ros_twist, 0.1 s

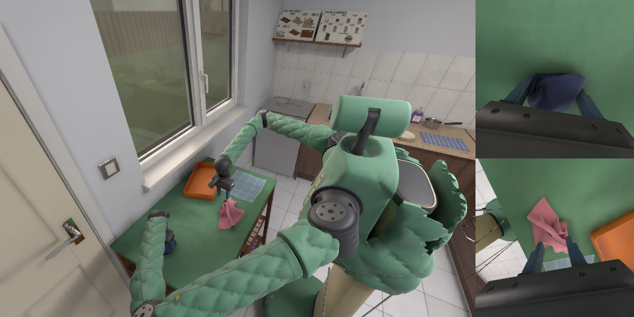R 587 1 982, 0 0 -100, 100 -3 0, 42. L 767 304 815, 1 0 -100, -100 -10 -1, 80. Base. Camera 178 721 1824, 34 -74 -58, -90 -43 2

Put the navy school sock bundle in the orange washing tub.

right_twist: {linear: {x: 0.000, y: 0.000, z: 0.000}, angular: {x: 0.00, y: 0.00, z: 0.00}}
right_gripper: {position: 0.042}
left_twist: {linear: {x: 0.000, y: 0.000, z: 0.000}, angular: {x: 0.00, y: 0.00, z: 0.00}}
left_gripper: {position: 0.075}
cmd_vel: {linear: {x: 0.000, y: 0.000}, angular: {z: 0.00}}
